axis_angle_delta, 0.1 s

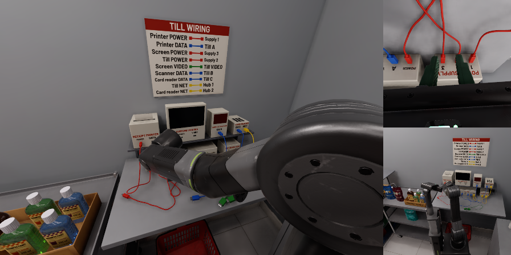R 5 545 1015, 6 50 -86, -99 12 0, 28. Base. Head 60 24. Camera -125 82 1426, 46 79 -41, 86 -51 0

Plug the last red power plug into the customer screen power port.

position: -1.6 -5.2 0.7; rotation: -0.01 -0.01 1.00 7.0
base: 0.0 0.0 0.0
head: -0.1 0.1
